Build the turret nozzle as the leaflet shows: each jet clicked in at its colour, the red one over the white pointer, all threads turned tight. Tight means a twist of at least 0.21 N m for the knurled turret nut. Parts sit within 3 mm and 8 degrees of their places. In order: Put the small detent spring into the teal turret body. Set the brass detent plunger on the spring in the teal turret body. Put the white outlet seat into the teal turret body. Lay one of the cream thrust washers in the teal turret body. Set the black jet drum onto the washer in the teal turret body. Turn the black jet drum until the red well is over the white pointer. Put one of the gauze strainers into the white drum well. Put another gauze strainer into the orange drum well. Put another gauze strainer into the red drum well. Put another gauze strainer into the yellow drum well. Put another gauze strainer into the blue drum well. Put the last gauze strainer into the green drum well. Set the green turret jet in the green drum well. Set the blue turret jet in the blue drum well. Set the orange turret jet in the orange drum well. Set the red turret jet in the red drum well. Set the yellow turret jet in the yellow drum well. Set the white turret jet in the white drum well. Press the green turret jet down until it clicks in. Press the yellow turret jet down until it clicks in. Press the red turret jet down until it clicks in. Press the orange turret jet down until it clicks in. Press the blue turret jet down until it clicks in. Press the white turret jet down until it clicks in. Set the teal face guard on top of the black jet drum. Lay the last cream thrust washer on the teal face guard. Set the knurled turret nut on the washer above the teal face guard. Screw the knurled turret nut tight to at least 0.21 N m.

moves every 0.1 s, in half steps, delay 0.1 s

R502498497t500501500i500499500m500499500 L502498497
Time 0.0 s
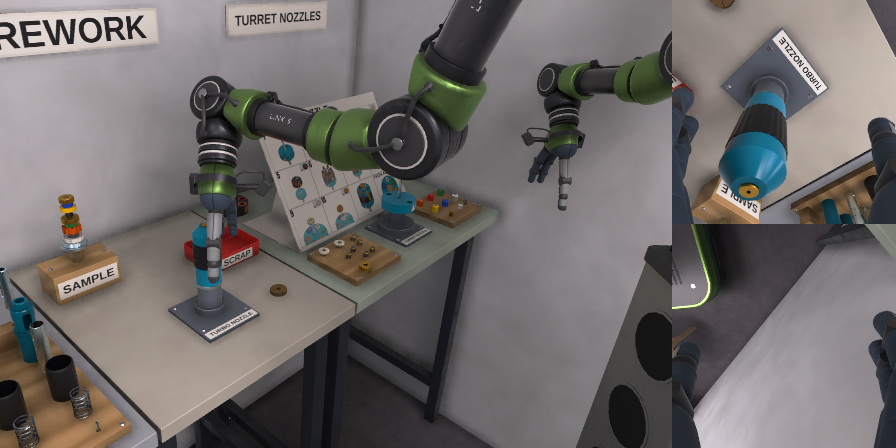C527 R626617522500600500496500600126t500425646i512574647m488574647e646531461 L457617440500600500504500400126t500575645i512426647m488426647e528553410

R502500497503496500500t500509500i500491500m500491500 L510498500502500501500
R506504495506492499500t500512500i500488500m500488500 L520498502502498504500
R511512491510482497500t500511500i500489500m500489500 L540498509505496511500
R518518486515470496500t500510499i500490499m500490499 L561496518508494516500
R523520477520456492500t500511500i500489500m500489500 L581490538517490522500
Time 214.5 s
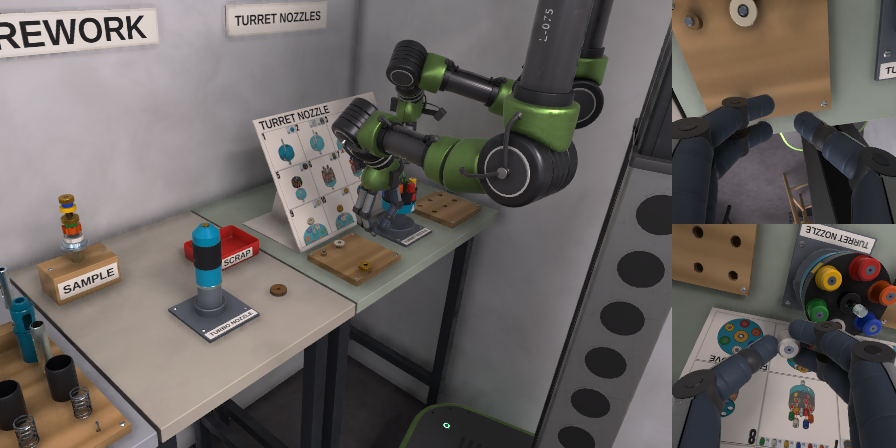C527 R543610547501600500464501407008t500488645i512512647m488513646e621565518 L528630494500600500584500555015t500516645i512484646m488484647e568565418

R466518451499470502500
R481522463499476502500
R492516478
hold
hold
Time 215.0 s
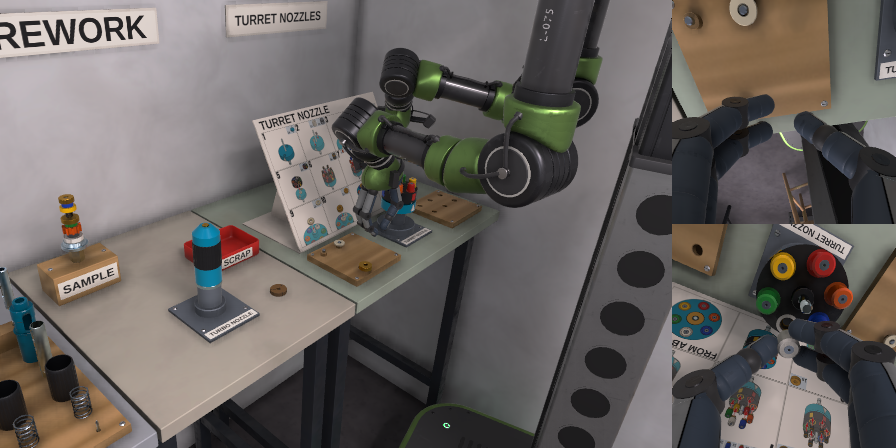C527 R538614539500600500480500402008t500488645i512512647m488513646e620565518 L528630494500600500584500555015t500516645i512484646m488484647e568565418

hold
hold
R503512500
R503526500
R504530501
R503524500t500503499i500497499m500498500
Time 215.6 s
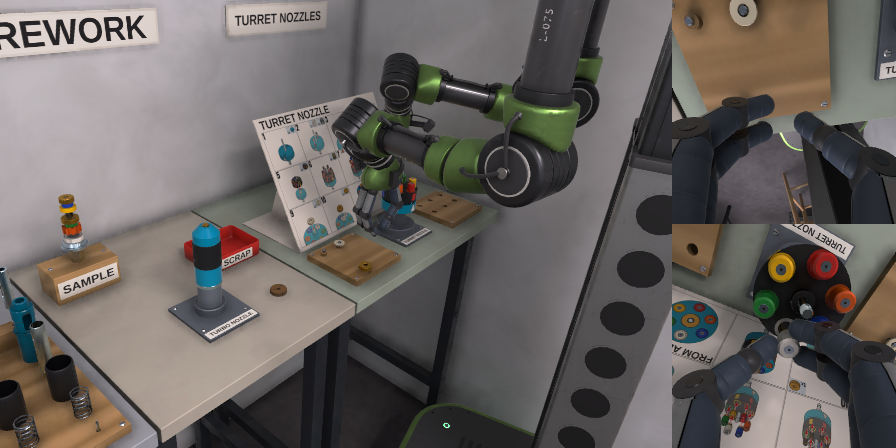C527 R539617540500600500479500402008t500488645i512512647m488513646e621565518 L528630494500600500584500555015t500516645i512484646m488484647e568565418

R502514501t500501500i500499500m500499500
R501506498t500499500i500501500m500501500
Rt500498500i500502500m500502500
Rt500497500i500503500m500503500
hold
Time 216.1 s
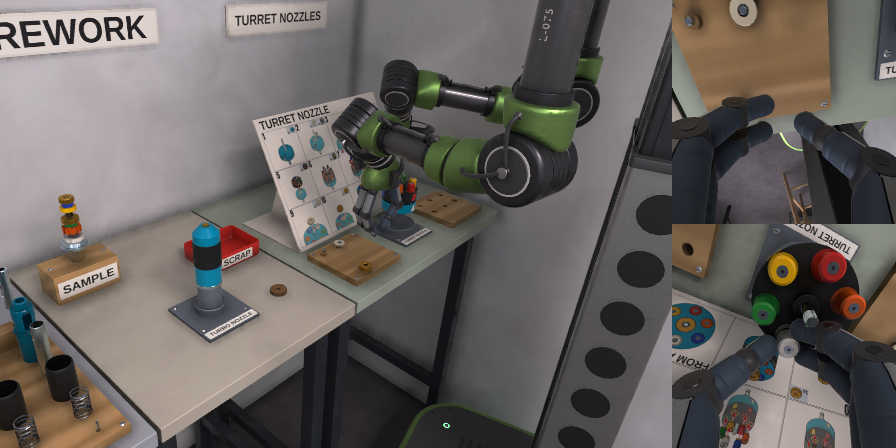C527 R539619540500600500479500402012t500486645i512514647m488515647e621565518 L528630494500600500584500555015t500516645i512484646m488484647e568565418

Rm500501500
Ri500502500m500499500
Ri500502500
Ri500502500
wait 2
R501484498
R503468500500498500500t500496500i500505501m500503500
R503458500500496500500t500489500i500511500m500510500
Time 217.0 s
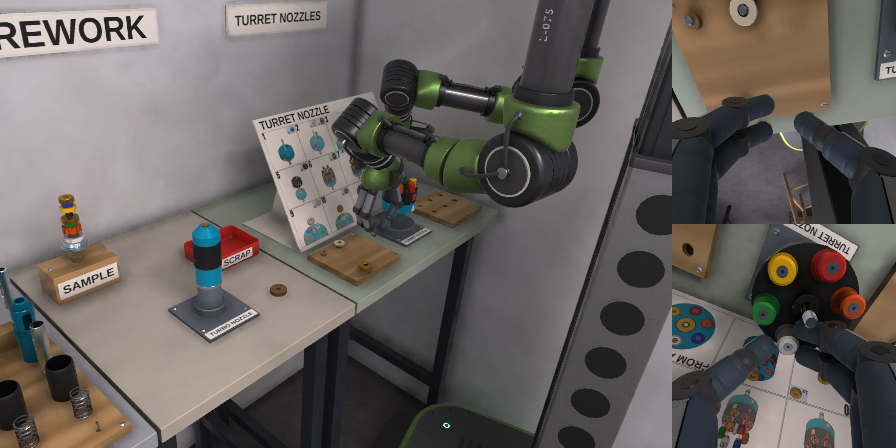C527 R539618540500600500480500402015t500484646i512516647m488515647e621565518 L528630494500600500584500555015t500516645i512484646m488484647e568565418

R504458498499494502500i500509500
R508466494497488500500
R511474491494482501500
R513482490494478501500m500502500
R513488490493476502500
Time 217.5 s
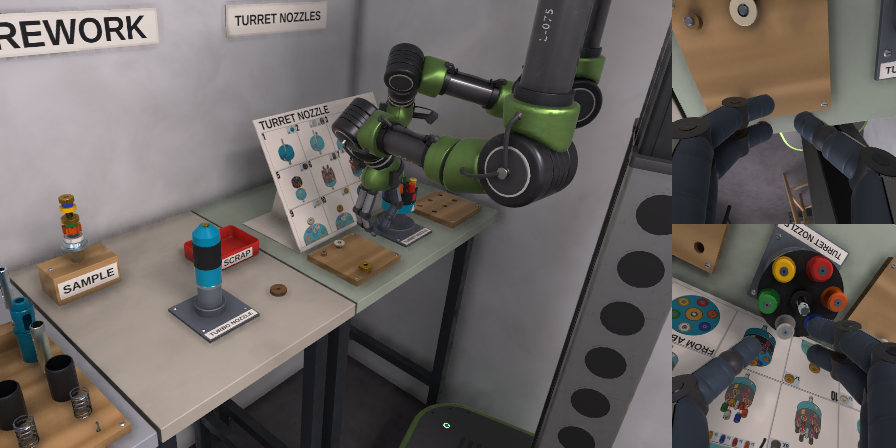C527 R540610539500600498488498401035t500473646i512526647m488525647e624565518 L528630494500600500584500555015t500516645i512484646m488484647e568565418

R517492488492472501500
R517492488492470501500
R520496488490468499500
R520498488490466499500
R520504491490466499500
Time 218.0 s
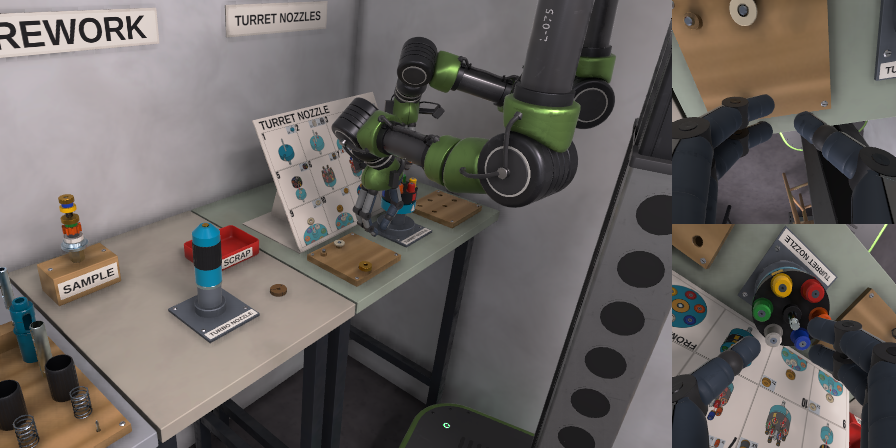C527 R543609536501600491510491401036t500473646i512526647m488526647e630564517 L528630494500600500584500555015t500516645i512484646m488484647e568565418

R519508493490468499500
R518510494490470499500
R517512496491472498500
R514512499494476498500
R511512499496480499500
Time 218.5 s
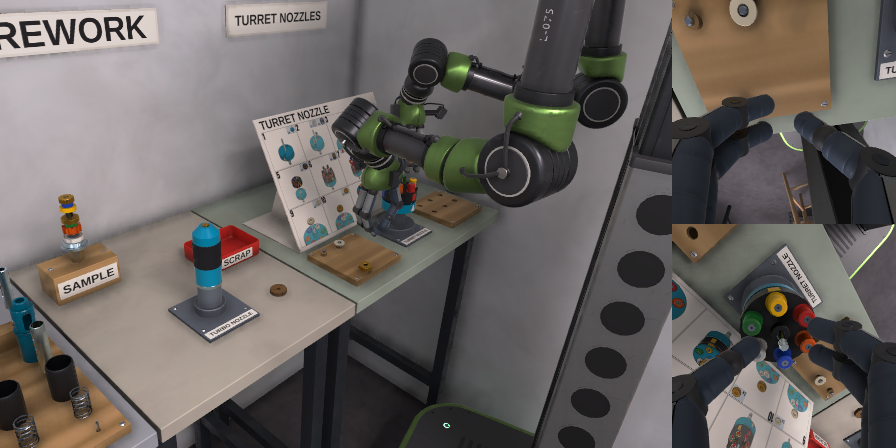C527 R547611535505599485533484407036t500473646i512526647m488526647e635563516 L528630494500600500584500555015t500516645i512484646m488484647e568565418

hold
R503502500497494500500
hold
hold
hold
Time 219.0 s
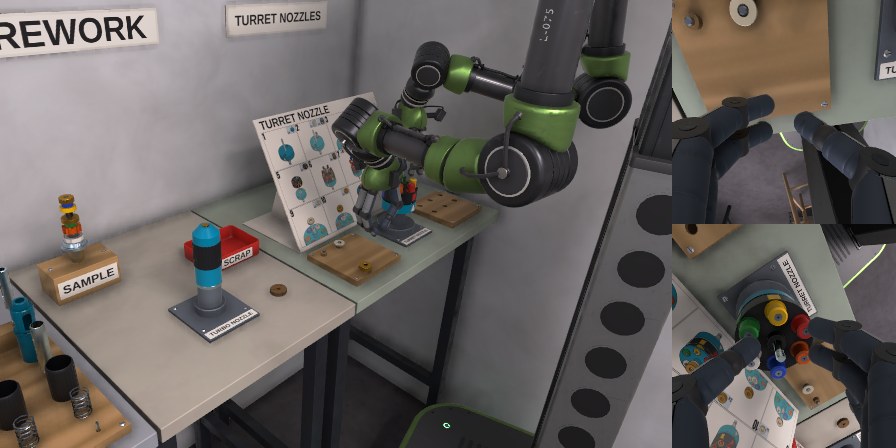C527 R548612535507598483539481410036t500473646i512526647m488526647e636563515 L528630494500600500584500555015t500516645i512484646m488484647e568565418

R504506498
R505514497
R505516494
R503514497
R503514500
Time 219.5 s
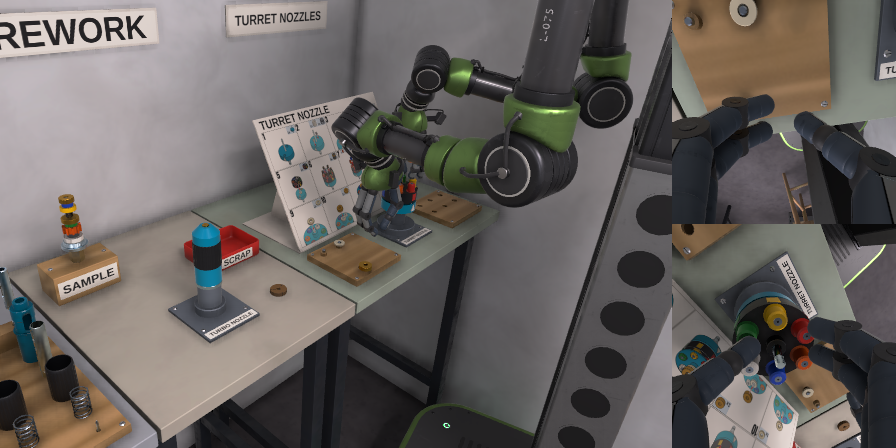C527 R548615535507598483539481410036t500473646i512526647m488526647e636563515 L528630494500600500584500555015t500516645i512484646m488484647e568565418

R505518504
R507524504t500499500
R509532502
R510534503500500497500t500495502
R512538502t500492503
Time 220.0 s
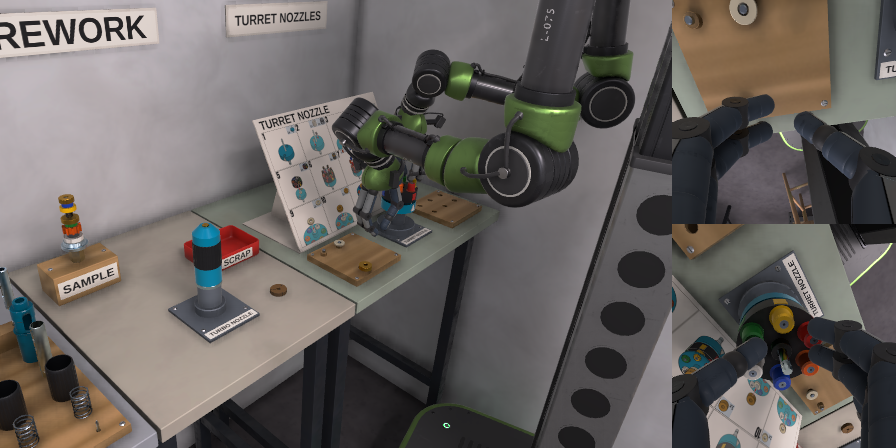C527 R548616536505599485539484410029t500480642i512526647m488526647e637563515 L528630493500600500584500555015t500516645i512484646m488484647e568565418

R510536498t500489505
R508534494t500486506
R509534489t500484507
R513534487t500481507
R515534489t500480507
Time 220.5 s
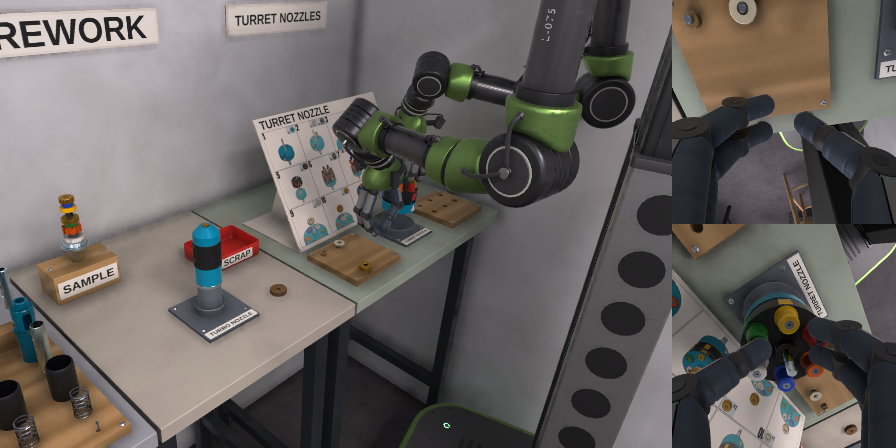C527 R548617536505599486539485409028t500481642i512526647m488526647e637563515 L528630493500600500584500555015t500516645i512484646m488484647e568565418

R516532493t500478507
R511522493t500478507
R508508494t500478506
R504496493t500479505
R505486491t500481503
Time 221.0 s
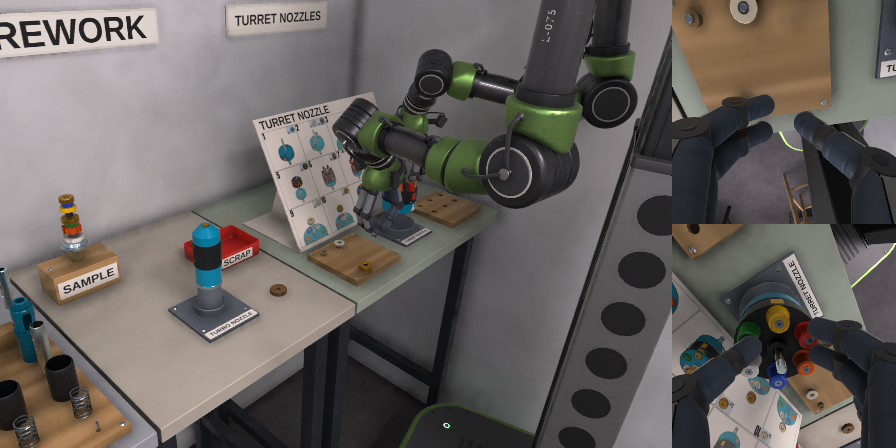C527 R549615535506599485539484409038t500471647i512526647m488526647e637563515 L528630493500600500584500555015t500516645i512484646m488484647e568565418

R519488480t500484502
R537492465t500492500
R535494467t500508498
Rt500515497
Rt500516497
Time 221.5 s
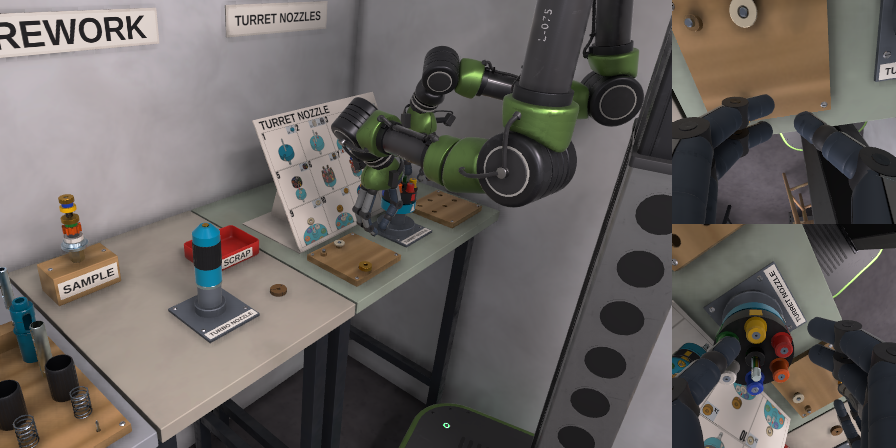C527 R554613530507598484539482410045t500464647i512526647m488526647e642562516 L528630494500600500584500555015t500516645i512484646m488484647e568565418

hold
hold
hold
hold
R501500498
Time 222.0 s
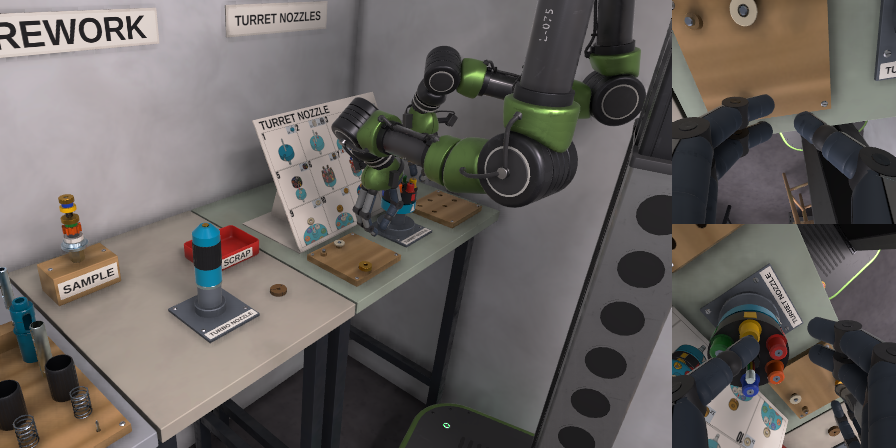C527 R554613530508598483539482410037t500472645i512526647m488526647e642562516 L528630494500600500584500555015t500516645i512484646m488484647e568565418

hold
hold
R502506494
R504514493
R507520495
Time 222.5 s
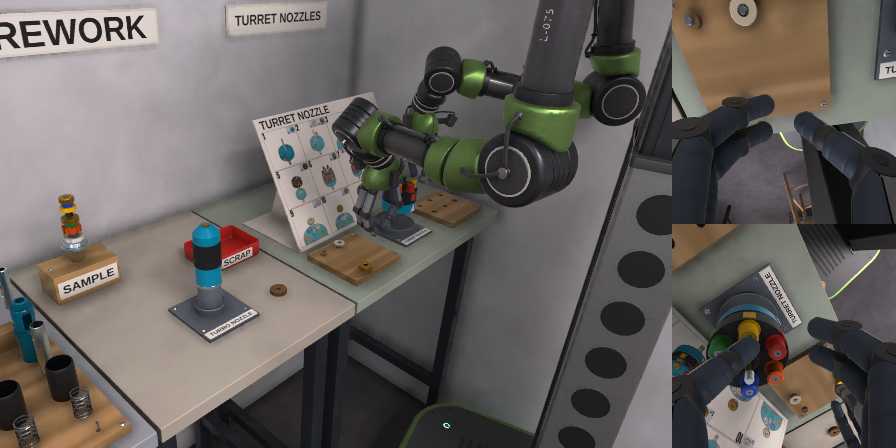C527 R554614529508598483539482410037t500472645i512526647m488526647e642561516 L528630494500600500584500555015t500516645i512484646m488484647e568565418

R507522501
R509526502
R512532502
R514536499t500495502
R517538498t500493504
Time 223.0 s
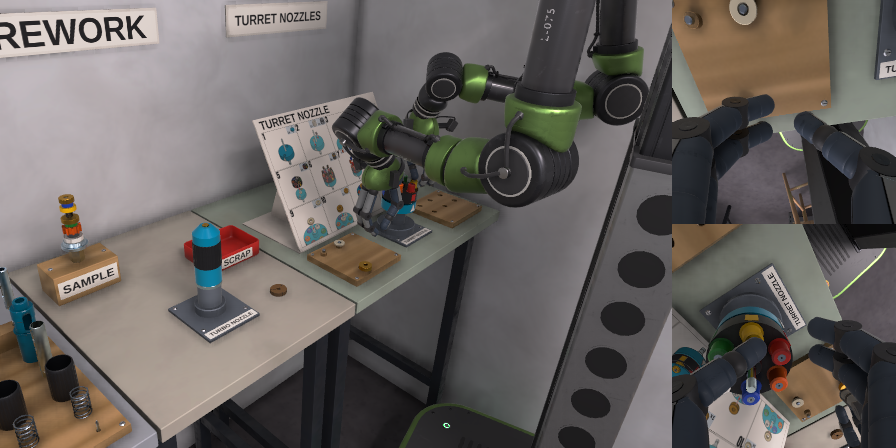C527 R554616530505599485540484409030t500479642i512526647m488526647e644561516 L528630493500600500584500555015t500516645i512484646m488484647e568565418

R514538499t500491505
R513536497t500488506
R511536493t500486506
R511536491t500483507
R513534487t500482507
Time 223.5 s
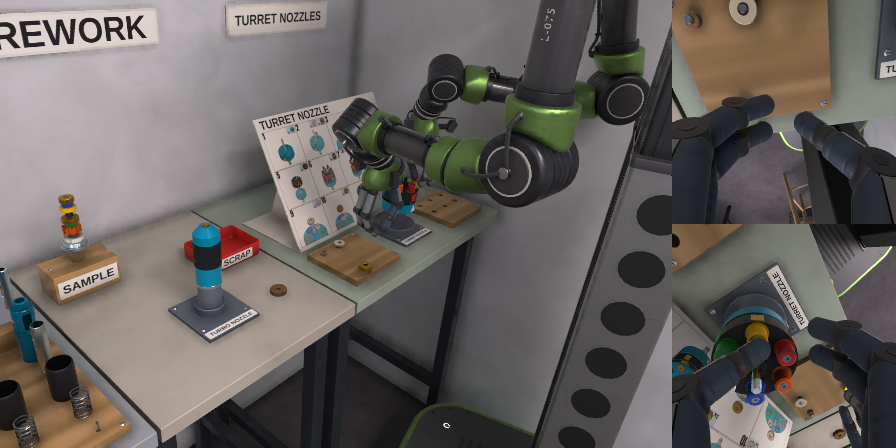C527 R554617531504599486540486409028t500481642i512526647m488526647e644561516 L528630493500600500584500555015t500516645i512484646m488484647e568565418

Rt500480507
R509522495t500480507
R504510501t500479506
R502496501t500479505
R498486496t500480504
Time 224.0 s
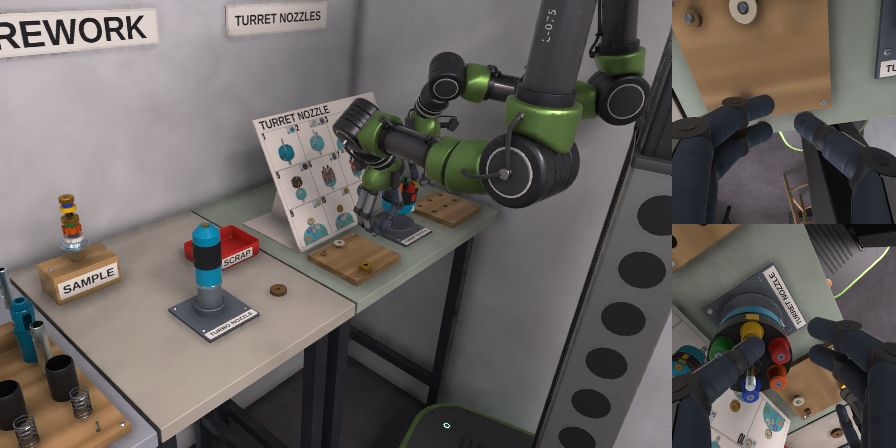C527 R554615530505599485539484409035t500474647i512526647m488526647e644561516 L528630493500600500584500555015t500516645i512484646m488484647e568565418

R490488471t500482502
R484492447
R487496450t500505498
Rt500513497
Rt500514497
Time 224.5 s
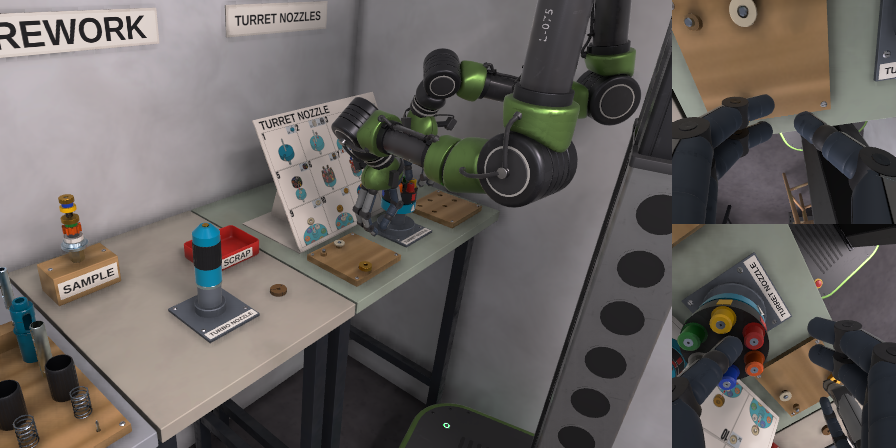C527 R552614523507598484539482410045t500464648i512526647m488526647e640562519 L528630494500600500584500555015t500516645i512484646m488484647e568565418

Rt500509498
hold
hold
R503506497
R504512495
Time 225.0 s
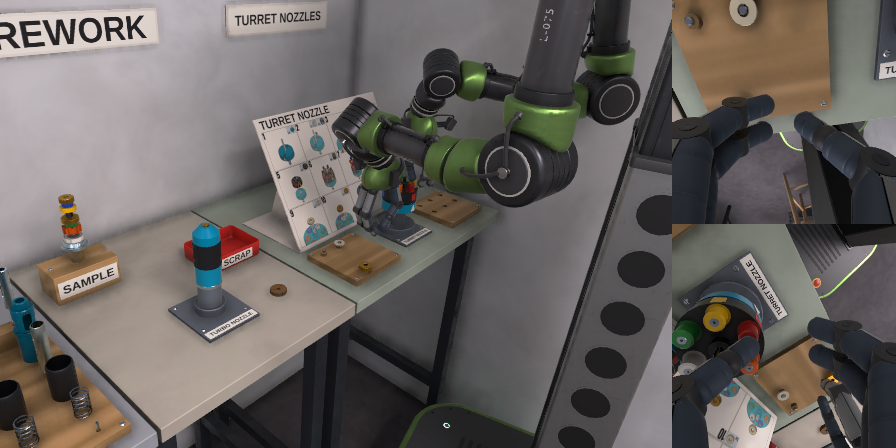C527 R552614523507598483539482410037t500472646i512526647m488526647e640562519 L528630494500600500584500555015t500516645i512484646m488484647e568565418

R504518495
R507522498
R508528499
R510532501
R513536497t500496502
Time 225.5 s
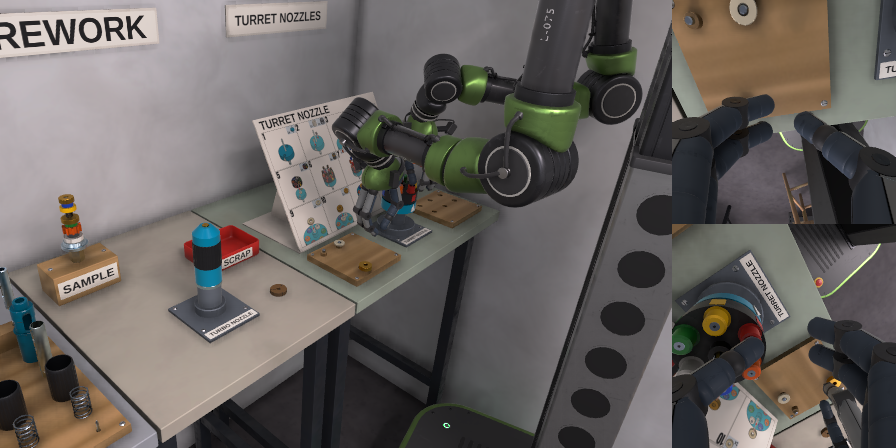C527 R552616523506599485539483410032t500477643i512526647m488526647e641562519 L528630493500600500584500555015t500516645i512484646m488484647e568565418

R515538494t500494503
R515538494
R515536497t500491505
R513536497t500489505
R510536498t500488506
